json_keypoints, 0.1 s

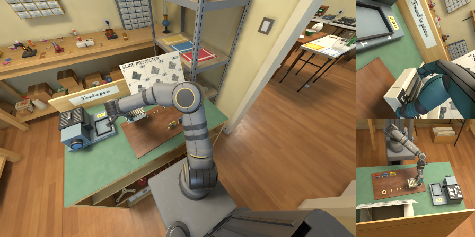R 529 142 107, 5 -28 -96, 100 6 3, 69, tips 13 0 105, 20 81 105, 5 81 105. Base. Camera 5 121 640, 53 -31 -79, -51 -86 0
{"arm": {"points": [523.9, 175.7, 221.7, 485.1, 139.2, 105.3, 573.9, 145.0, 108.0], "thumb": [13.0, -0.5, 104.6], "index": [19.9, 81.0, 105.4], "middle": [5.5, 81.2, 105.3]}, "base": [0.0, 0.0, 0.000]}

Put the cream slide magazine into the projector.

{"arm": {"points": [521.3, 198.2, 224.3, 499.4, 156.9, 107.7, 570.7, 176.9, 110.8], "thumb": [13.2, 16.9, 105.1], "index": [19.2, 71.9, 106.4], "middle": [4.5, 73.2, 105.3]}}
